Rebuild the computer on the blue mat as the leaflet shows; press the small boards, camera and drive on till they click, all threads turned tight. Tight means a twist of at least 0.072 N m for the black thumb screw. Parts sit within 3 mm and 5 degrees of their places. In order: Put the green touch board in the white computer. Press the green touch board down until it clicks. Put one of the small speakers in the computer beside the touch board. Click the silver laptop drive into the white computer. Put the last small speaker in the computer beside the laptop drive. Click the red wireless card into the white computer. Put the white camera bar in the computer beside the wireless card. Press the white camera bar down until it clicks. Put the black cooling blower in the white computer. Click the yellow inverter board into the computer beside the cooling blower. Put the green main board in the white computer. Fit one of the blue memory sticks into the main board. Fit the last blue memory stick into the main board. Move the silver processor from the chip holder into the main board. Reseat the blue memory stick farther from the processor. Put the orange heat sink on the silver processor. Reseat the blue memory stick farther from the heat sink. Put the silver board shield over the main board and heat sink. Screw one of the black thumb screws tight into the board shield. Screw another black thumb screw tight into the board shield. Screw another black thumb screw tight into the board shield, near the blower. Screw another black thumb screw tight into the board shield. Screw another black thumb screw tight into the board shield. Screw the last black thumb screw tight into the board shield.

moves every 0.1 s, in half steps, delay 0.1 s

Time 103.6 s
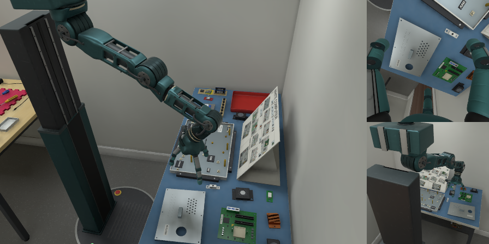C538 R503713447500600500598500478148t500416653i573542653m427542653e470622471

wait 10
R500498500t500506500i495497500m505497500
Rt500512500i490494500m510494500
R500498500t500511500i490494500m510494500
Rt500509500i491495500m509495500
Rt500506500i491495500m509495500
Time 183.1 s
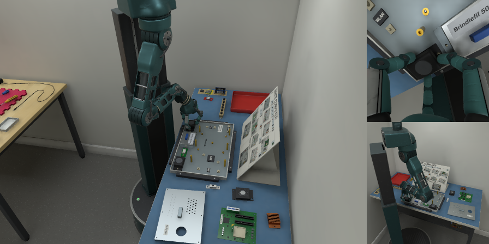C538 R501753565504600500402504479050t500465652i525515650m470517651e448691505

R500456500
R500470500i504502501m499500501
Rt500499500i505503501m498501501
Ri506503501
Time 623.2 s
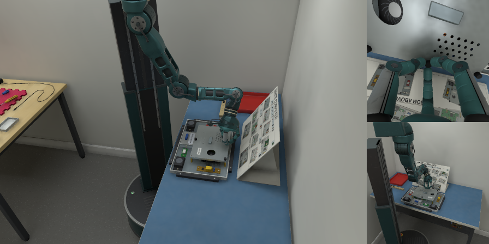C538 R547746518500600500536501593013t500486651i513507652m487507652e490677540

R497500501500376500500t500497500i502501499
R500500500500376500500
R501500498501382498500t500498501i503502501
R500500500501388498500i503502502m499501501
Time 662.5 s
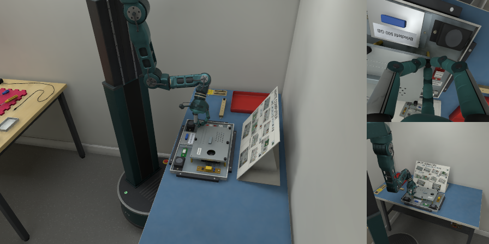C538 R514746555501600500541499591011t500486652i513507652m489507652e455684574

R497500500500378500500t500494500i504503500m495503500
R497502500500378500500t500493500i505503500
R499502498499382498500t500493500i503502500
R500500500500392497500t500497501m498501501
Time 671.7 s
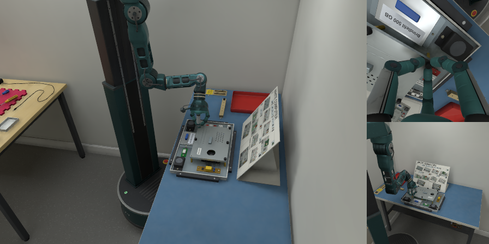C538 R513746554500600500505500600014t500484651i512507651m486508652e448684575

R501500502502380499500i501501500
R503500500500392497500t500499500i502501500m499501500
R503500500500404497500i502501501
R500500500500424497500t500502502i499499502m503498501
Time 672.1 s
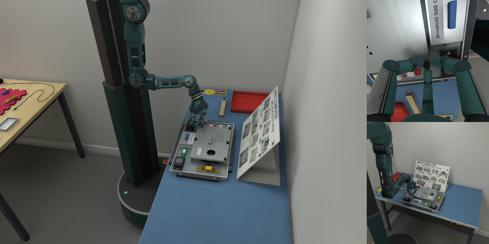C538 R513746555499600500430499572019t500482651i514508651m483510652e436684576

R500500500502452496500t500502501
Rt500503501i497498501
R500502500500502500500t500504500i497498500m505497500
R500502500500530500500t500503499i496498498m504498498
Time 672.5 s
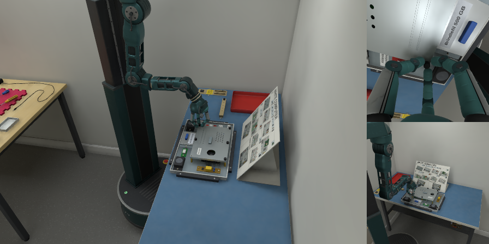C538 R513746555500600500409500541016t500484652i513508653m485509653e433683578

R500502500500562500500t500506497i491495495m508495495
R500502500501586502500t500509495i487493492m512493492
R499502498501604502500t500510495
R499500498500614500500
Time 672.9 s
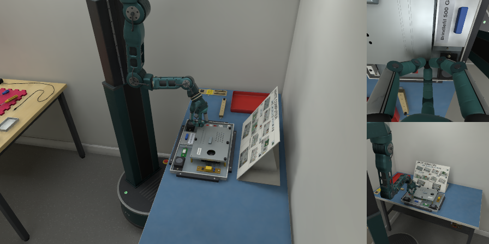C538 R513746555500600501430500571009t500487652i509505651m488507651e436684577

R500500497498620501500t500508496
R500500497500622503500t500507497i492496496m509495496
R500500497501622502500t500502499i497498498m503498498
R500500497501612502500t500499500i500500499m499500500
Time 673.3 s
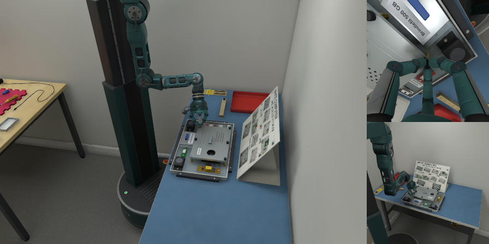C538 R513746555501600500505500600008t500488651i509505651m488507651e448684575

R500500497500538503500t500498500i501500500
R500500497500446503500t500497500i501501500m499501500
R500500500500392500500t500497500i501500499m498501499
R497500500502378499500t500496500i501501499m496502500
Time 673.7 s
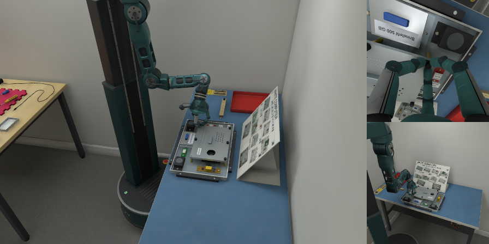C538 R514746555500600500532500595012t500486651i512507652m487507651e453684574

R498500501502376499500t500498500
R500500500502378499500
R503500500500388497500m501500500
R503500500500400497500t500499500i502501500m501500500
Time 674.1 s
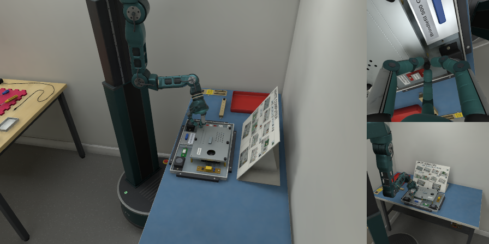C538 R513746555499600501450499586017t500483651i513508651m484509651e439684575

R501500502499416496500t500501502i500500502m501499501
R502500499499442496500t500502502m502499501
R500500500500468497500m502499501
R500500500t500504500i497498500m504498500
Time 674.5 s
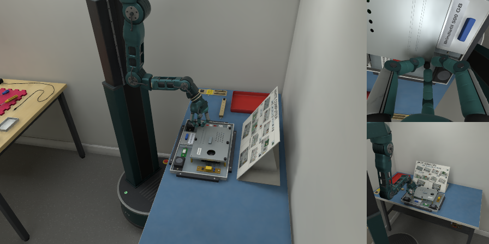C538 R513746555500600500410500544017t500484652i514508652m485509652e433683578

Rt500501499i498499499m501499499
Rt500505497i493496496m505497497
Rt500508495i488493493m510494494
R500500500500502500500t500512494i484491491m514492492
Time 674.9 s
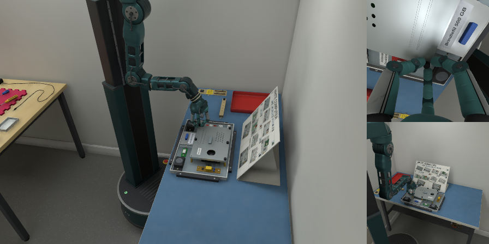C538 R513746555500600500408500539013t500486652i513508652m488507651e433683579

R500500500500508500500t500512494i484491490
R500500500500524500500t500512494i490494494
R500500500500554500500m513492492
R500500500500580500500
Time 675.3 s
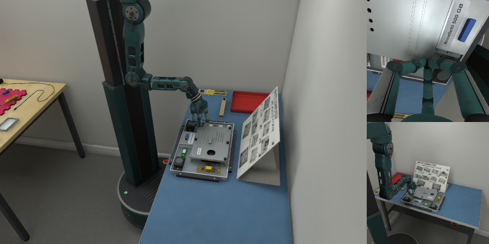C538 R513746555500600500413500550008t500487651i508505650m489507651e433683578

R500500500501598502500
R500500500501610502500
R502500499500618500500
R500500497498622501500i491495495m512492493
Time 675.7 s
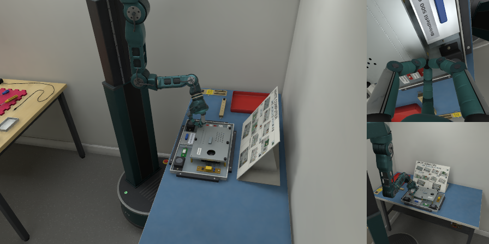C538 R513746555500600501466499594007t500487651i509505650m489507651e440684575

R500500497500622503500t500505498i495497498m506496497
R500500497501620502500t500499500i499500500m501500500
R499500496501562502500t500498500i501500500m499500500
R499500496501472502500t500498500m499501500
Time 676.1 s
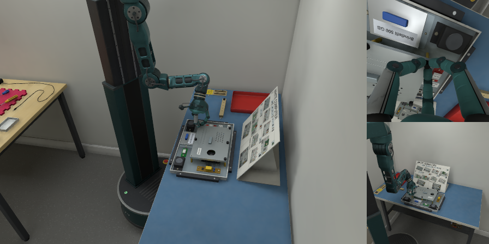C538 R513746555501600500547500588010t500486652i510506651m488507652e454684574

R499502498501404502500t500497500i501500499m498501499
R497500500500380500500t500497500i501501499m497501500
R498500501500376500500t500497500
R498500501502374499500
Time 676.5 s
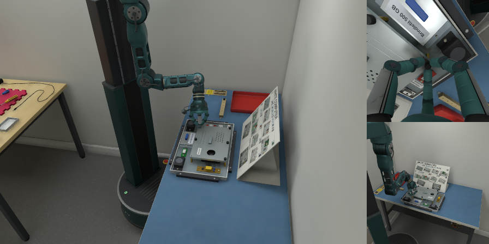C538 R513746555499600500486500599015t500483651i512507651m485509651e447684575

R502500499500384497500
R502500499500396497500m501500500
R503500500500408497500t500499501i502501502m500500501
R501500502500432497500t500502501i499500502m503499501
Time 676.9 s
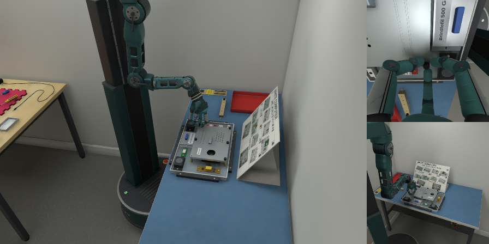C538 R513746555498600500421499561017t500483651i513507651m485509652e436684577

R500500500500462497500
R500500500500490497500t500503501i497498500m504498500
R500500500502512499500t500504501i498499500m503498500
R500502500500544500500t500502499i495497498m505497498
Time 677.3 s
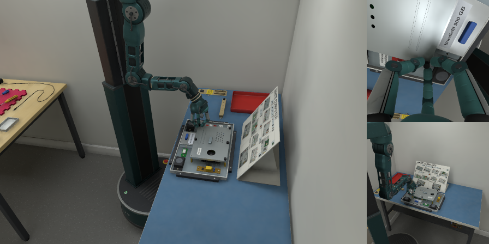C538 R513746555500600500409500541013t500485652i512507653m487507653e433683578

R500502500500574500500t500507496i490494494m510494494
R499502498500594500500t500510494i487492492m514492491
R499502498500610500500i488493492
R502500499501618502500t500510494m514492491
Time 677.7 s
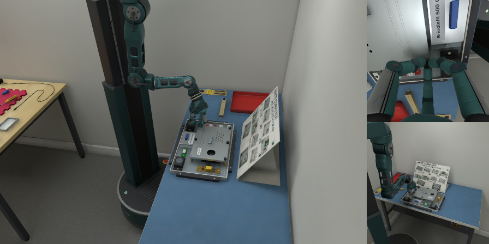C538 R513746555501600501442500582008t500486651i509505651m489506652e436684576

R502500499500622503500t500510495
R500500497500622503500t500506497i493496496m509495495
R502500496500622503500t500501500i499499500m502499500
R501500494500586503500t500499500i501500500m499500500
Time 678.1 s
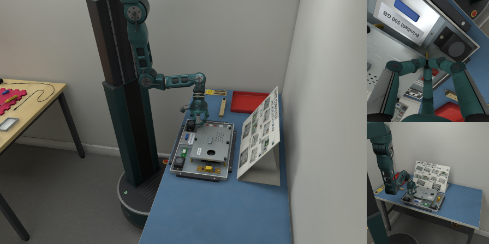C538 R513746555501600501523499597008t500487651i509505651m489507652e449684575

R499500496500500503500t500498500i501501500m499501500
R497500497500420500500t500498500i501500499m498501500
R496500498500384500500t500497500i501500499m498501500
R497500500500376500500i502501499m496502500
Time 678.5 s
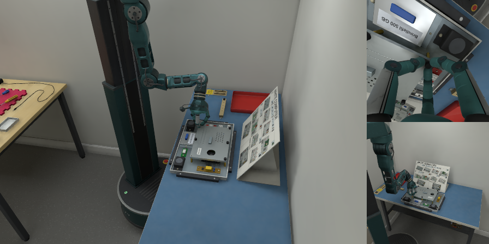C538 R513746555500600500514500599013t500484651i512507652m487508652e451684575

R498502501500376500500
R500502500500382500500i501501500
R503500500500392497500
R503500500500402497500t500497502i503502502m499501501
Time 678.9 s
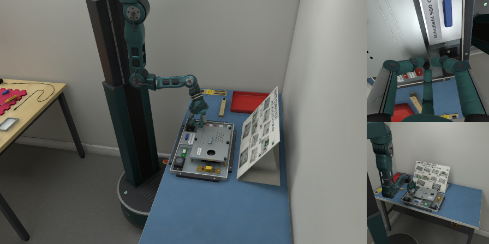C538 R513746555499600500436499577017t500483651i513508651m484509652e438684576

R502500499500426497500t500502502i499499502m503498501
R500500500500454497500
R500500500500482497500t500504501i496498500m505497500
R500502500500504500500t500502500m503498499
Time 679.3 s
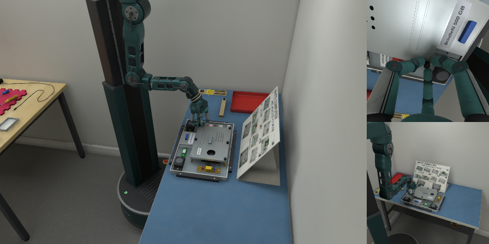C538 R513746555500600500408500540015t500485653i513508653m486508653e434683578

R500502500501534502500t500506497i492496496m507496496
R498502501501566502500t500509495i487493492m512493493
R499502498500590500500t500511494i487492492m513493492
R499502498500604500500t500512494i488493492m513492492
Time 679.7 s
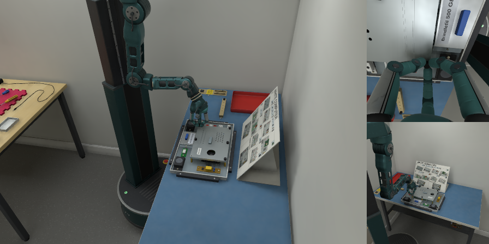C538 R513746555500600501425500566008t500487652i509505651m489507652e434683577

R500500500500614500500m514492491
R502500499500620503500
R500500497500624503500t500508496i491495495m511494494
R500500497501622502500t500503499i497498498m504498498
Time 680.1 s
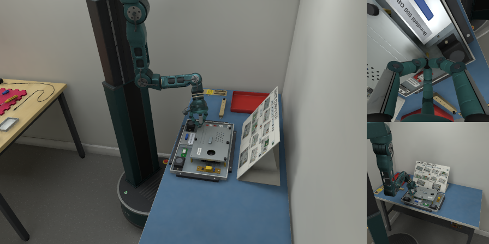C538 R513746555500600501496499600008t500488651i509505651m489507651e444684575

R500500497500606500500t500499500i501500500m499500500
R499500496501528502500t500498500
R499500496501440502500t500497500i501500500m499501500
R499500498501388502500t500497500i501500499m498501500
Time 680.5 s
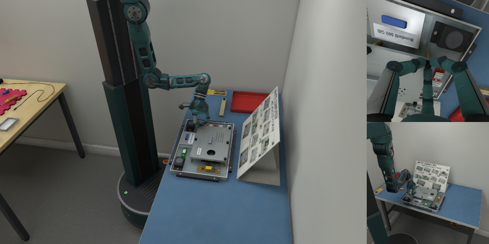C538 R513746555501600500539499592012t500486651i512507652m487508652e455684574

R498500501500376500500t500496500i502501499m497502500
R498502501500376500500m497502500
R498500501500378497500
R501500502500390497500m499500500
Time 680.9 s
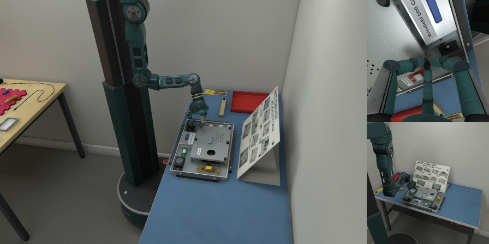C538 R513746554499600501457499590018t500483651i513508651m484509652e442684575

R503500500500400497500
R503500500500418497500t500502501i499500501m503498500
R502500499499446496500
R500500500500472497500t500503501i498499501
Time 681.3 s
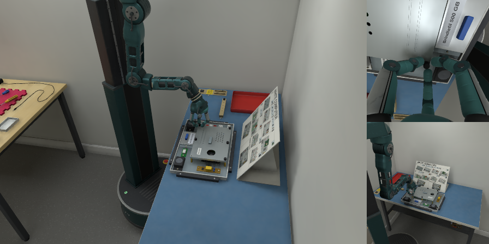C538 R513746555499600500411499546017t500483652i514508651m485509652e434683578

Rt500504501i497498501m503498501
Rt500499500i501500500m500500501
R500502500500500500500t500503498i496498498m505497498
Rt500507496i491495494m510494494
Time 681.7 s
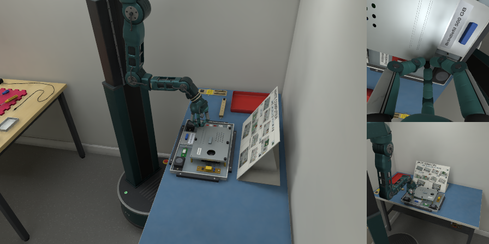C538 R513746555500600500408500539013t500485652i512507652m487508653e433683579

R500500500500502500500t500512494i486492491m515491490
R500500500500510500500t500509496i490494494m511493493
R500500500500528500500i491495495
R498500501501556502500
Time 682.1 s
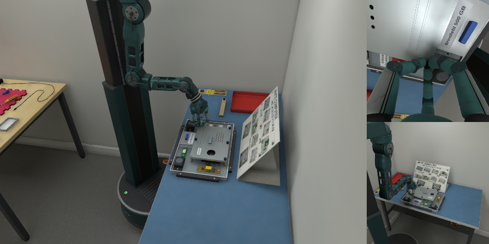C538 R513746555500600500410500543008t500487651i509505650m489507651e433683578

R500500500501580502500t500509495m511493493
R500500500500600500500t500510495i490494494m512493493
R500500500500614500500m513492492
R500500500500620500500
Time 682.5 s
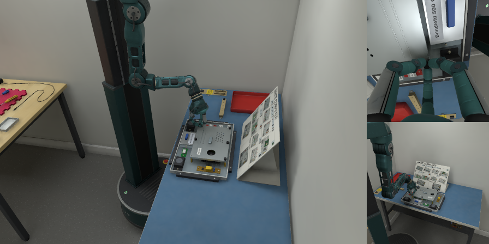C538 R513746555500600501449500586008t500487651i509505650m488507651e437684576

R502500499501622502500t500509496m512493493
R500500497501622502500t500504498i496497498m505497497
R500500497500618503500t500499500i500500499m499500500
R500500497500554503500i501500500
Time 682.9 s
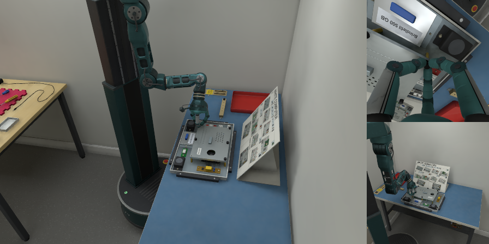C538 R513746555501600500531499595009t500487651i509505651m488507652e450684575

R500500497501464502500t500498500i501501500m499501500
R499500498503400500500t500497500i501500499m498501500
R497500500500380500500t500496500i501501499m497502500
R497500500499376498500t500498500
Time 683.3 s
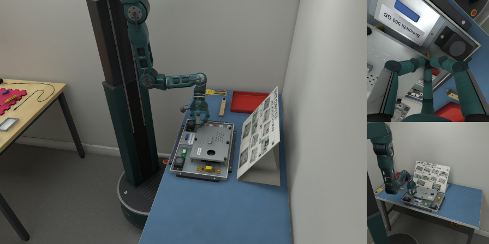C538 R513746555500600501505499600014t500484651i512507651m486508652e450684575

R498500501500376500500m498501500
R503500500500386497500t500499500i502501501
R503500500500400497500i503502501
R502500499500412497500t500500501i502501502m501500501
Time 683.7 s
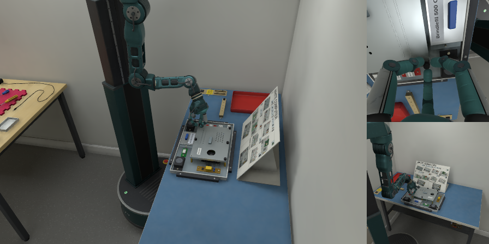C538 R513746555499600500430499572018t500483651i513508650m484509652e437684576

R500500500500436497500t500502502i499500502m503498501
R500500500500466497500
R500500500502494499500t500503501i497498501m504498500
R500502500500516500500t500502499i497498499m503498499
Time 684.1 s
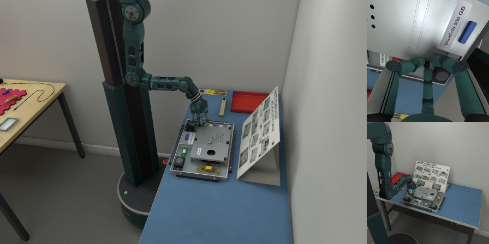C538 R513746555500600500408500540015t500485653i514508653m486508653e433683578

R500502500501546502500t500507497i492495496m508495496
R500502500501574502500t500511495i487492492m514492492
R500502500500596500500t500513494i485492491m516491491
R500500500500610500500i487493492m515491491
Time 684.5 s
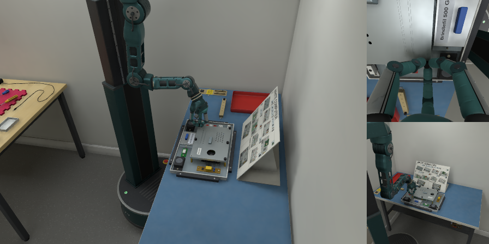C538 R513746555500600501429499571008t500487652i509505651m489507652e435683577

R500500500500618500500
R500500497501622502500
R500500497500622503500t500506497i493496496m509495495
R500500497500622503500t500501500i499499500m501499500
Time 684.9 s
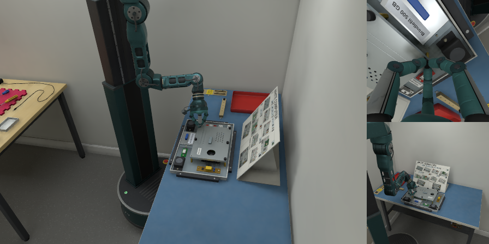C538 R513746555501600501505499600007t500488652i509505651m489507652e446684575

R500500497500578503500t500498500i501500500m499500500
R499500496501490502500t500498500m499501500
R499502498503414500500t500497500i501500499m498501500
R497502500500382500500t500497500i501500499m498501500
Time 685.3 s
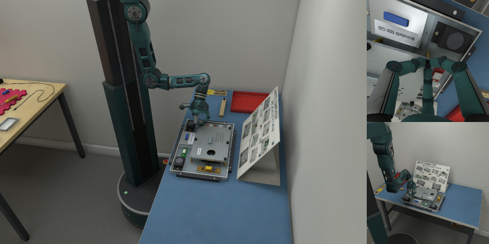C538 R514746555500600500532500595012t500486652i512507652m487507652e454684574

R498500501500376500500t500495500i504502499m495503500
R498502501500376500500t500495500i505503500m495503500
R500502500502380499500i505503501
R501500502500392497500t500498501m498501500
